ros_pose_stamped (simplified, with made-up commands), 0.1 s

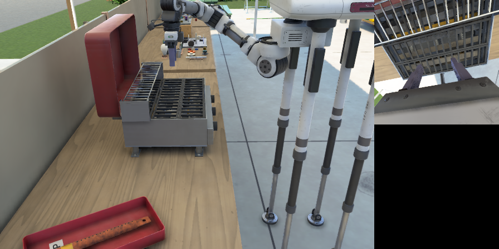R 665 107 318, 1 0 -100, -1 -100 0, 69. Base. Camera 553 1380 674, 4 -89 -45, -100 -3 -3
pose: {position: {x: 0.6652, y: 0.1073, z: 0.3178}, orientation: {x: 1.000, y: -0.003, z: 0.004, w: 0.000}}
gripper: {position: 0.0692}
base: {forward: 0.0000, left: 0.0000, turn_left: 0.000}

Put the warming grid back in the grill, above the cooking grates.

finished: true
